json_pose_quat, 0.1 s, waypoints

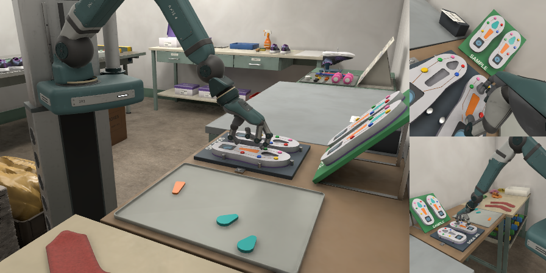R 553 291 45, -4 5 -100, 91 41 -2, 39, tips 15 10 113, 15 84 115, 6 44 68. Camera 1171 -352 388, -74 58 -34, 62 79 0
{"arm": {"position": [0.553, 0.291, 0.045], "rotation": [0.030, -0.544, -0.839, -0.008], "gripper": 0.039, "thumb": [0.015, 0.010, 0.113], "index": [0.015, 0.084, 0.115], "middle": [0.006, 0.044, 0.068]}}

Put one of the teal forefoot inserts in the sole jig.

{"arm": {"rotation": [0.032, -0.542, -0.839, -0.006], "thumb": [0.015, 0.010, 0.114], "index": [0.015, 0.083, 0.114], "middle": [0.006, 0.044, 0.072]}}
